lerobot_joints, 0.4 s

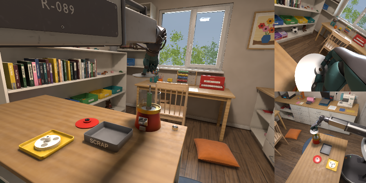R joints 10 95 197 22 -63 -18, 817 -47 286, -3 20 -98, 99 13 0, 6, tips 17 28 104, 18 66 105, 7 32 70, -8 29 65, -16 31 57. Torso joints 701. Base. Camera 82 -237 380, 93 28 -24, 30 -95 4
{"j1.pos": 10.0, "j2.pos": 94.9, "j3.pos": 197.3, "j4.pos": 22.3, "j5.pos": -62.9, "j6.pos": -18.2, "grip.pos": 6, "thumb_x.pos": 17.3, "thumb_y.pos": 28.5, "thumb_z.pos": 104.3, "index_x.pos": 17.9, "index_y.pos": 66.1, "index_z.pos": 104.8, "middle_x.pos": 6.9, "middle_y.pos": 32.1, "middle_z.pos": 70.1, "ring_x.pos": -7.6, "ring_y.pos": 28.9, "ring_z.pos": 64.6, "little_x.pos": -16.4, "little_y.pos": 30.6, "little_z.pos": 56.5, "t1.pos": 700.6, "forward.pos": 0.0, "left.pos": 0.0, "turn_left.pos": 0.0}

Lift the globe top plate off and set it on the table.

{"j1.pos": 3.1, "j2.pos": 90.7, "j3.pos": 197.1, "j4.pos": 19.2, "j5.pos": -56.4, "j6.pos": -12.5, "grip.pos": 0, "thumb_x.pos": 18.2, "thumb_y.pos": 41.5, "thumb_z.pos": 98.3, "index_x.pos": 19.7, "index_y.pos": 54.9, "index_z.pos": 99.3, "middle_x.pos": 6.8, "middle_y.pos": 32.1, "middle_z.pos": 70.0, "ring_x.pos": -8.0, "ring_y.pos": 28.3, "ring_z.pos": 63.2, "little_x.pos": -16.5, "little_y.pos": 31.0, "little_z.pos": 58.0, "t1.pos": 700.7, "forward.pos": 0.1, "left.pos": -0.1, "turn_left.pos": 0.0}
